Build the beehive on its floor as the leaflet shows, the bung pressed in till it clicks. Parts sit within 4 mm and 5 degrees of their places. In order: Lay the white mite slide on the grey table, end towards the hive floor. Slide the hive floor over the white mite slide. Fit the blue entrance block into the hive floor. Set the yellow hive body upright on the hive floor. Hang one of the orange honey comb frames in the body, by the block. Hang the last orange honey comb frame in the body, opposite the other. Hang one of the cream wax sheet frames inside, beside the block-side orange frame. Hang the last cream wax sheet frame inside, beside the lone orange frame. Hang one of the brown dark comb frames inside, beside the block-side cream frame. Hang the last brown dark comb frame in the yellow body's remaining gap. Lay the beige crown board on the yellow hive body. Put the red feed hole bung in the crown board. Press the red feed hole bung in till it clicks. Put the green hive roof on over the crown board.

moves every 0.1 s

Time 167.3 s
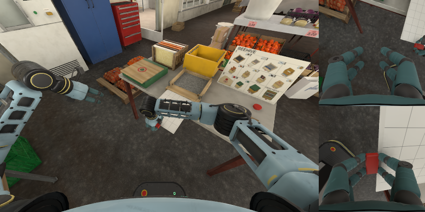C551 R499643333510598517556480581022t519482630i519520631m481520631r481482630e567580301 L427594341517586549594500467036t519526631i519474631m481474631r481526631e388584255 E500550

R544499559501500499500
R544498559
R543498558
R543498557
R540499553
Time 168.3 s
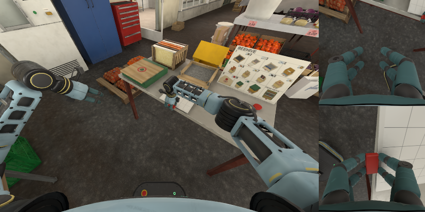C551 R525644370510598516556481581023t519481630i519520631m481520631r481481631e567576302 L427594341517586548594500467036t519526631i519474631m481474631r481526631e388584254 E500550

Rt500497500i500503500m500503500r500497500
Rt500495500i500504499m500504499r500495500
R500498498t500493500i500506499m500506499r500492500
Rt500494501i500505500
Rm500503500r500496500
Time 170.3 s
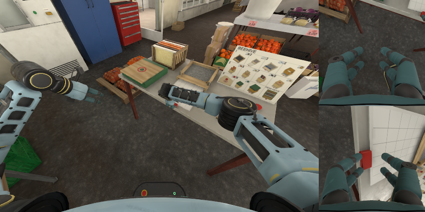C551 R530641377531584545548446569040t519472631i519528631m481528631r481472631e568574303 L427594340517586548594500467036t519526631i519474631m481474631r481526631e387584254 E500550

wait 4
R502500499
hold
hold
R498492493 L497499501499497500500t500499500i500501500m500501500r500499500
R492485485500499500500e506492502 L493499505497493500500
R484479473500494500500e514488502 L487500510495488499500
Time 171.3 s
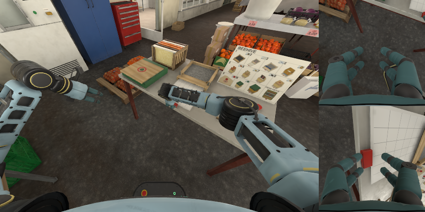C551 R529640375531584545547446569040t519472631i519528631m481528631r481472631e569574303 L426594341516586548595499470035t519526631i519474631m481474631r481526631e388584255 E500550

R476478462500489500500 L482500514494484499500
R471484453500484500500 L478500517492481499500
R469491449500480500500 L475500519492480500500
R469496448500478500500 L474500520491479500500
R468499447499476500500e511499498 L474500520491478500500
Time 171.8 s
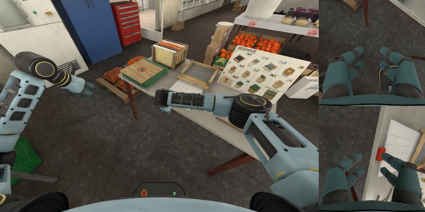C551 R518634359520584551532445577040t519472631i519528631m481528631r481472631e576571303 L416595348506591541600496494034t519525631i519475631m481475631r481525631e390583263 E500550

R468500447499476500500e506499499 L474500520491478499500
R468500447499476500500e502499500 L474500520491478499500
R468500447499476500500e499500500 L474500520491478499500
R468501447499476500500e498502500 L474500520491478500500
R468501447499476500500e494501501 L474500520492478500500
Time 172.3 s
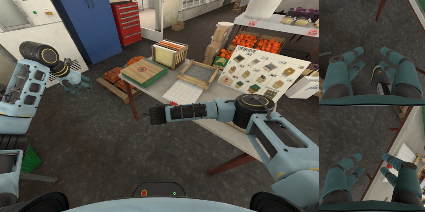C551 R505634338503584555505445584040t519472631i519528631m481528631r481472631e578571302 L405595356498596529597495525034t519525631i519475631m481475631r481525631e396579274 E500550

R468501448499476500500 L474500520492478500500
R468500448499475500500 L475500519492479500500
R468500448500475500500 L476500518492480500500
R468500448500476501500e484501502 L480500515493483500500
R468500448500476500500 L485499511495487501500
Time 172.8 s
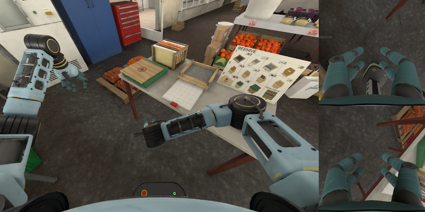C551 R491634317485584553477445580040t519472631i519528631m481528631r481472631e573572303 L395596363493599516586498551034t519525631i519475631m481475631r481525631e402572285 E500550

R469500450499477500500 L491499506497492501500
R471500453499477500500
R476500460499481500500
R481500469500485501500
R489500480500491501500
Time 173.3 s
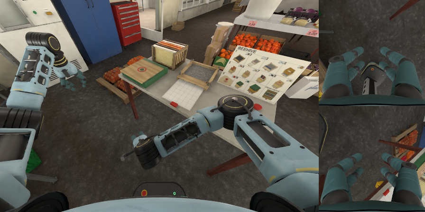C551 R481634301472584546456446572040t519472631i519528631m481528631r481472631e565573303 L392596365492599512582500557034t519525631i519475631m481475631r481525631e405570287 E500550

hold
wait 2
L501499499
hold
hold
B502503496
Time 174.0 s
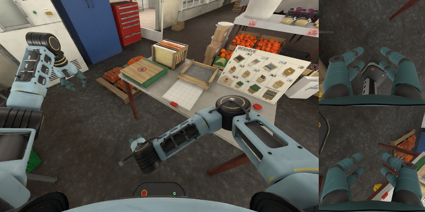C551 R479635297469584545452446569040t519472631i519528631m481528631r481472631e564573303 L392596365491599512582500557034t519525631i519475631m481475631r481525631e405570287 E500550

B505507488
B508511479
B511516471
B515520463
B518524456
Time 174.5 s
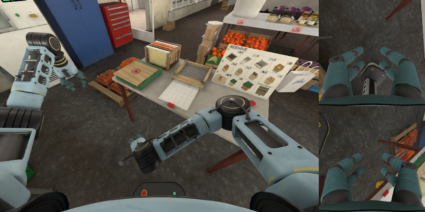C551 R479635298469584545452446569040t519472631i519528631m481528631r481472631e564573303 L392596366491599512582500557034t519525631i519475631m481475631r481525631e405570288 E500550

B520528449
B523531442
B526534436
B528537431
B530539427
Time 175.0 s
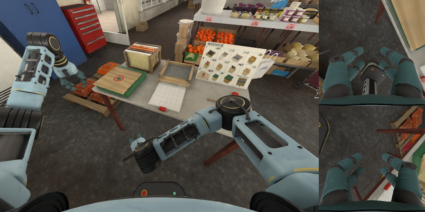C551 R479635298469584545452446569040t519472631i519528631m481528631r481472631e564573303 L392596366491599512582500557034t519525631i519475631m481475631r481525631e405570288 E500550

B532540424
B533542421
B534543419
B534543418
B534543418
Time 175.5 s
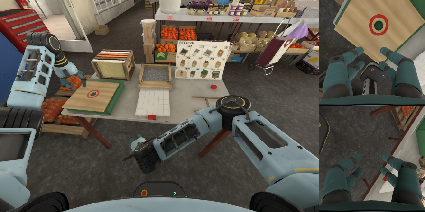C551 R479635298469584545452446569040t519472631i519528631m481528631r481472631e565573303 L392596366491599512582500557034t519525631i519475631m481475631r481525631e405570288 E500550

B534542419
R501499499 B533541421
B532540424
B530539427
B528537432
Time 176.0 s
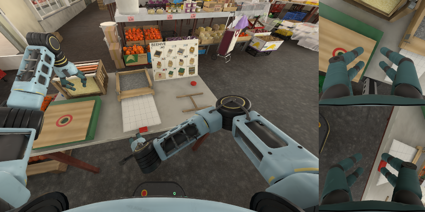C551 R479635298469584545452446569040t519472631i519528631m481528631r481472631e565573303 L393596365491599512582500557034t519525631i519475631m481475631r481525631e405570292 E500550

B525534437
B523530443
B520527449
R502499499500500500500 B517523457
B514519464
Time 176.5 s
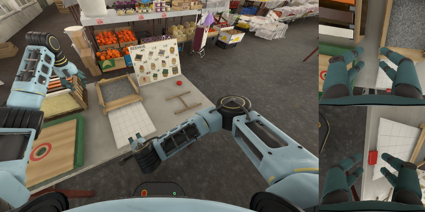C551 R479634297469584544452446569040t519472631i519528631m481528631r481472631e565573303 L393596365491599512582500557034t519525631i519475631m481475631r481525631e405570287 E500550

B511515472
B508511480
B505507489
hold
hold
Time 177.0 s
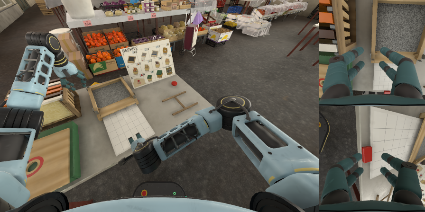C551 R479634297469584544452446569040t519472631i519528631m481528631r481472631e565573303 L393596365491599512582500557034t519525631i519475631m481475631r481525631e405570287 E500550

hold
hold
hold
R499507501500501500500 L501511500
R499513501 L503523499
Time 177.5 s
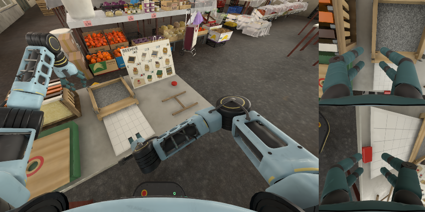C551 R479635298469584545452446569040t519472631i519528631m481528631r481472631e564573303 L392596365491599512582500557034t519525631i519475631m481475631r481525631e405570287 E500550

R498519502500502500500 L505539499500501500500
R497520503 L505552500
R496516506 L506560501501502500500
R495512507500501500500 L505562501
L504558502
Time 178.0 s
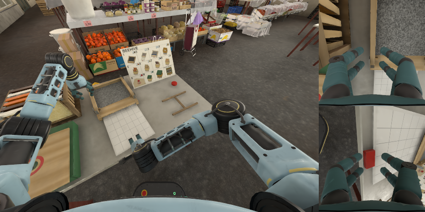C551 R477642300470584545454446570040t519472631i519528631m481528631r481472631e563577302 L394616366492599513583500556034t519525631i519475631m481475631r481525631e406579284 E500550

L501552503
L499544504
L499538504t500495500i500506500m500505500r500495500
L499531502
L500525500500501501500t500494500i500506500m500505500r500495500
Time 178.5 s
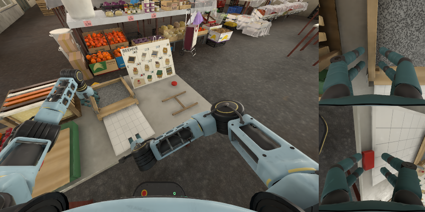C551 R476643300470584545454446570040t519472631i519528631m481528631r481472631e562578302 L393634368492599513583500555030t519523631i519477631m481477631r481523631e409584285 E500550

L500516499t500494500i500506500m500505500r500495500
Lt500494500i500506500m500505500r500495500
Lt500494500i500506500m500505500r500495500
Lt500499500i500501500m500505500r500495500
Lt500498499i500502499m500501500r500499500
R500500500 Lt500484492i500525488m500523489r500478489
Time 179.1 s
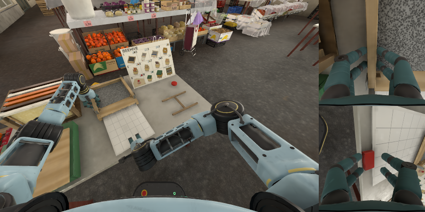C551 R476642300470584545454446570040t519472631i519528631m481528631r481472631e562578302 L393639368491599513584500555018t519516632i519483632m481483632r481517632e410585285 E500550

Lt500470482i500543470m500541472r500459472
Lt500462473i500551453m500549455r500451455
hold
Lt500464475r500453457
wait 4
L503497498
hold
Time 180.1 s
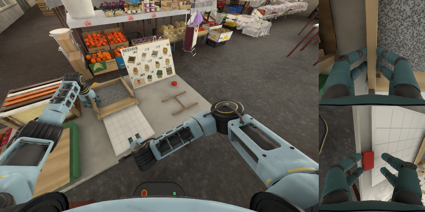C551 R476643300470584545454446570040t519472631i519528631m481528631r481472631e562578301 L393639368491599513584501555013t519514630i519485631m481485631r481514630e410585285 E500550

hold
hold
hold
L505497493
L508497488
L511497483e488509484
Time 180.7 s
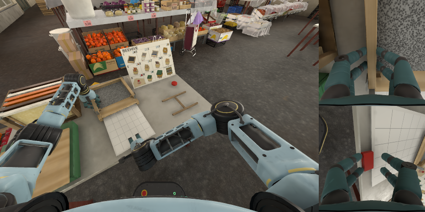C551 R476643300470584545454446570040t519472631i519528631m481528631r481472631e562577301 L395639366491599513583501555013t519514630i519485631m481486630r481514630e409586283 E500550

L513497480e486509482
L513497480
L513497481
L509497486
Lt500465476r500452456
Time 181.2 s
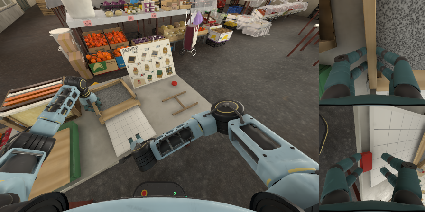C551 R477642300471584545454446571042t519470631i519528631m481528631r481470631e562577301 L399639360491599513583501556012t519513630i519485631m481486630r481515630e404589276 E500550

Ri500498500m500498500
Rt500507499i500491499m500492499r500510499
hold
Rm500493499
Rt500506499i500494499m500494499r500508499
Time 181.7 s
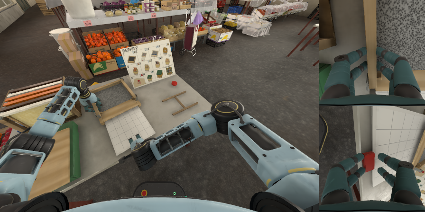C551 R477642300471584545454446570029t519475630i519521630m481521630r481476630e562577301 L399639359491599512583501556012t519513630i519485631m481486630r481515630e404590276 E500550

R501499499t500506499i500495499m500495499r500507499 L502497500501504500500
Ri500495498m500495499r500507498 L503497499501506500500
Rt500503500i500497499m500497500r500504499 L507497494500506500500
Ri500499500m500499500r500502500 L511497487500506500500
Rt500494501i500508501m500508501r500494501 L514497481
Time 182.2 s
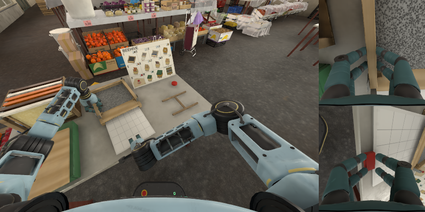C551 R477642300471584545454446570018t519481630i519515629m481516629r481483629e562577301 L400639358492599513585500553012t519513630i519484631m481487630r481515631e403590274 E500550

Rt500500501i500502502m500502501r500499501 L515497477t499466477i500550453
Ri500501501r500499501 L516497476
Rt500501500i500500501m500499501 L515497476
Rt500501500i500499500 L514498477
L514497479
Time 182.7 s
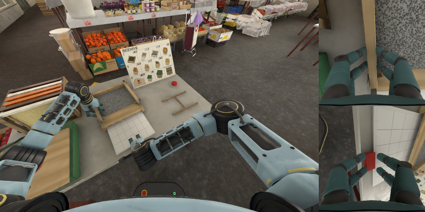C551 R476642300470584545454446570022t519480631i519518630m481518630r481481630e562577301 L406639350492599513586500551013t519513630i519484631m481487630r481515631e400593267 E500550

L510497485
hold
hold
hold
hold
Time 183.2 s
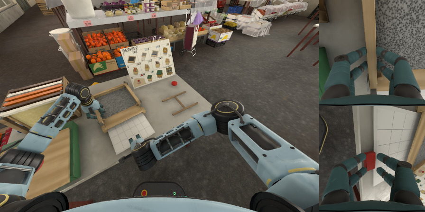C551 R477642300470584545454446570021t519480631i519518630m481519631r481480630e562577301 L408639347492599513586500551012t519513630i519485631m481487630r481515630e399593265 E500550

L505497493500503500500
Rt500495500i500507500m500506500r500493500 L509497487500504500500
Rt500501500i500500501m500499500r500500501 L514497479
Rt500495500i500506500m500506500r500494500 L518497474500504500500
Rt500503500i500497500m500497500r500503500 L520497470
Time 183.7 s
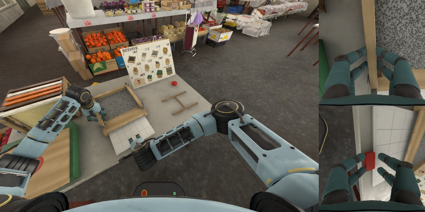C551 R477642300470584545454446570028t519477631i519521631m481522631r481477631e562577301 L412639341492599513587500550012t519513630i519484631m481487630r481515631e397594261 E500550

Rt500495500i500506500m500506500r500496500 L521498467500504500500
Rt500494500i500506500m500506500r500495500 L522498466e489496479
Rt500492500 L522498466
Rt500494500 L523497465
Rt500499500 L523498465500503500500
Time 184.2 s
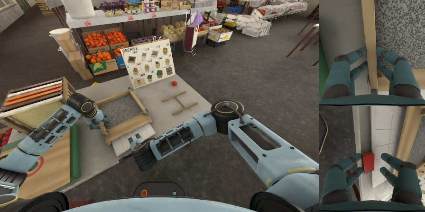C551 R477643301470584545454446570041t519470631i519527631m481527631r481472631e562578302 L421639328492599513587500549013t519513630i519484631m481487630r481515631e393594252 E500550

Rt500501500 L523498465
Rt500502500 L522498466
L519497470
L517497475500503500500
L513497480
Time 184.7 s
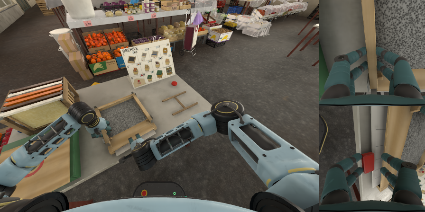C551 R476643301470584545454446570040t519471631i519528631m481528631r481471631e562578302 L428639317492599514587500549013t519513630i519484631m481487630r481516631e391593246 E500550

Rt500501500 L511498483t499467478i500550452r500451455
L510498485
L509497487
L507497490
hold
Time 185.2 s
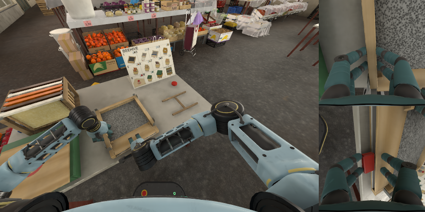C551 R476643301470584545454446570040t519472631i519528631m481528631r481471631e562578302 L431639312492599514587500549013t519513630i519484631m481487630r481516631e390593243 E500550

hold
Rr500501500
hold
Rt500502500r500502500
R501498500 Lt500474485i501543467m501539470r501458469
R504490497 Lt500490496i500518492m500516493r500483493
R508480496501502501500i500499500m500499500 L501496499t500501500i500499500m500499500r500501500
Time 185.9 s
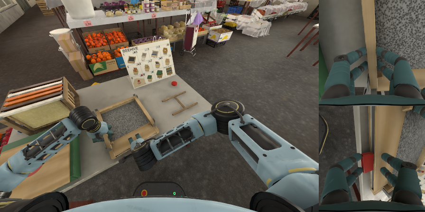C551 R477641300470584545454446570040t519471631i519528631m481528631r481471631e562577302 L431639312492599514588500548014t519514630i519483631m481486631r481516631e390593243 E500550

R518469500500506503500t500506498i500491498m500491498r500509498e518486505 L501487499t500503500i500497500m500497500r500503500
R528463509498510505500t500506498i500490498m500490498r500510498e530483504 L499476500t500505500i500496500m500495500r500504500
R535465522496515507500t500507499i500489498m500489498r500510498e544483502 L489465504501501500500t500509500i500493499m500491499r500507499
R539471533495518509500t500498501i500504501m500504501r500497501e549486497 L477461508502501499500i500494500m500492500r500507500
R540476541495520510500i500507502 L461462513504501498500t500505501i500496500m500495500r500504500
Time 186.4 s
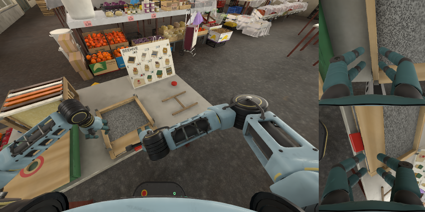C551 R488629307471584546471446579027t519477630i519520630m481520630r481479630e574572303 L427628314493599515589499547031t519523630i519476631m481477630r481524631e388589244 E500550

R541479544495521510500 L449464518506502498500i500499500
R534483537496518508500 L452471516
R522489523 L469481510504501500500r500499500
R511495510 L485491505
R505498503500502501500
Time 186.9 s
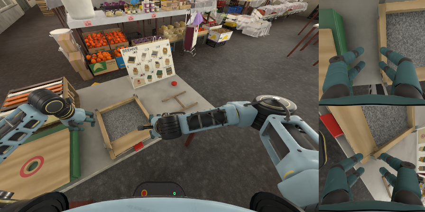C551 R498624319472584547490449585035t519474631i519526631m481526631r481474631e589569300 L413620318495598520589495545032t519524631i519476631m481477631r481524631e383580239 E500550

R502499500
hold
L501499498500500500500
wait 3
R508497504499503502500 L492495502501500500500
R517493511498507504500 L483490505502500500500
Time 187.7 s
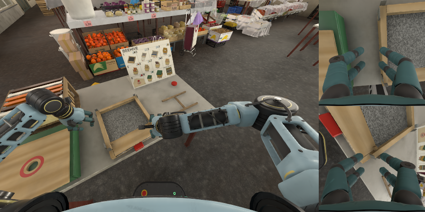C551 R499623320472584548493449586035t519474631i519526631m481526631r481474631e590569300 L411619319495598521589495545032t519524631i519476631m481477631r481524631e383580239 E500550

R529488519497512506500 L469484510503501499500
R539485525496516508500 L459479514505501499500
R546482530495519509500 L450475517506501499500
R549481531495521510500e538489477 L446473519506501499500
R551481530495522510500 L443471519506501499500
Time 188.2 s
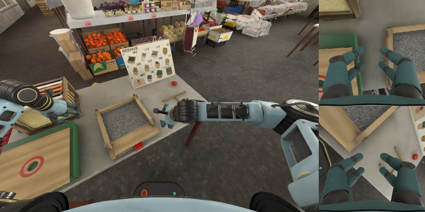C551 R513618329474584548515454588035t519474631i519526631m481526631r481474631e603567293 L396612325498596527590490543032t519524631i519476631m481477631r481524631e383580238 E500550

R552480528495522510500 L442470520506502499500
R553480525495522510500 L442470520507502499500
R553480522495522511500 L442470520507501499500
R553480518495522511500 L442470520507501499500e493469512
R554480515494522511500 L443471520507501499500
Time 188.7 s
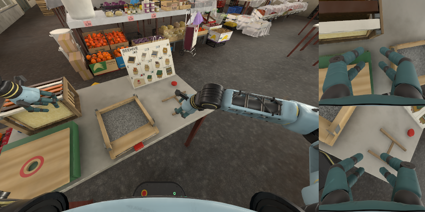C551 R535609340476584549550467580035t519474631i519526631m481526631r481474631e616563282 L371600334502594535590484539032t519524631i519476631m481477631r481524631e381572241 E500550

R555480512494522510500 L443471519507501499500
R555480509494522510500 L445472517507500499500
R555480506495522510500 L453475513506500500500
R556480504495522510500 L465481510504500500500
R557480501495522510500 L479488507
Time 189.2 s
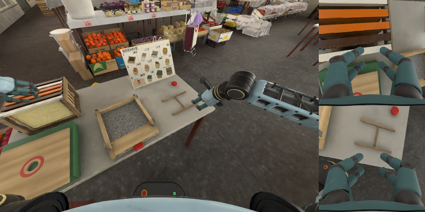C551 R555602344479584549573480565035t519474631i519526631m481526631r481474631e626559268 L353591339504591542590479537032t519524631i519476631m481476631r481524631e381565250 E500550

R557480498494522510500
R556480496494522510500
R553481494495520510500
R545484494496517508500
R535488495497513506500
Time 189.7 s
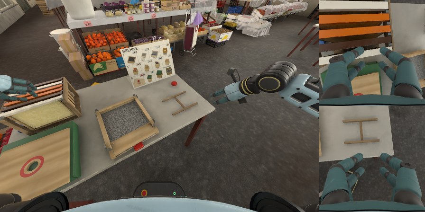C551 R577594343481585549591497541035t519474631i519526631m481526631r481474631e631556255 L350590341504591542590479537032t519524631i519476631m481476631r481524631e381566254 E500550

R522493497498509504500
R512496498
R505498499
hold
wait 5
L500500499
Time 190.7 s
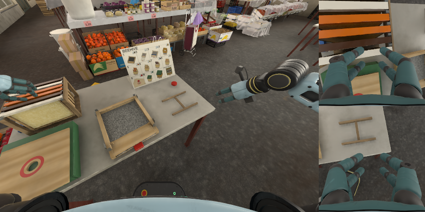C551 R582593343482586548594500535035t519474631i519526631m481526631r481474631e632555251 L350590341503591542590479537032t519524631i519476631m481476631r481524631e381566254 E500550

hold
hold
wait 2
L501499498 B502506502
B506518504
B511531507
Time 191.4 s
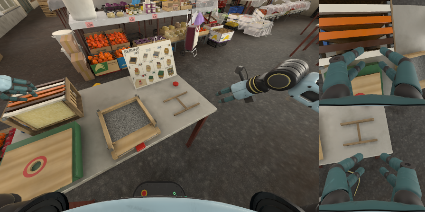C551 R581593343481585549594501535035t519474631i519526631m481526631r481474631e631555251 L349588341503590542591480537032t519524631i519476631m481476631r481524631e381566254 E500550

B515541509
B518549512
B520555513
B521559514
B521559514
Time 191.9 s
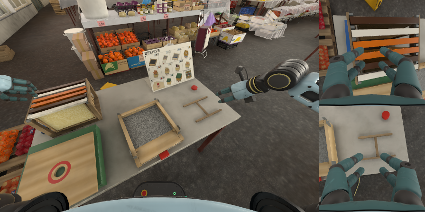C551 R581593343482586548594500535035t519474631i519526631m481526631r481474631e635555249 L350590341503591542591479537032t519524631i519476631m481476631r481524631e384566253 E500550

B520556514
B518551512
B515543510
B512533508
B508522505
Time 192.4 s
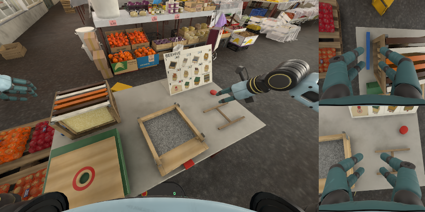C551 R582593342482586548594500535035t519474631i519526631m481526631r481474631e635555250 L350590341504591542590479537032t519524631i519476631m481476631r481524631e384566253 E500550

hold
hold
hold
hold
hold
